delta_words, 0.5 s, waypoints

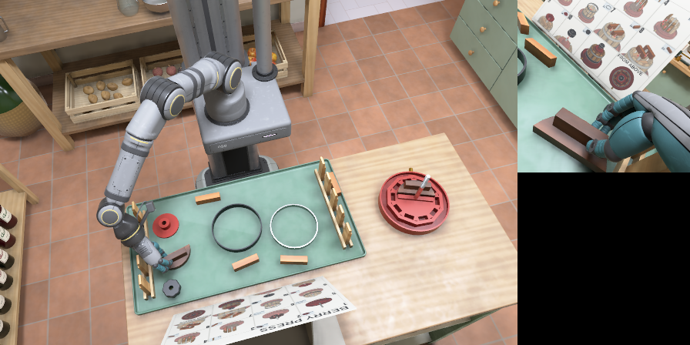R -316 1080 379, 23 97 12, 46 0 -89, 13, tips 13 25 105, 21 50 106, 6 50 105. Base. Camera 1128, -5 85 52, 100 5 0

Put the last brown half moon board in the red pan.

R up 35 close 13t501517495i498491497m499495497 B500500500
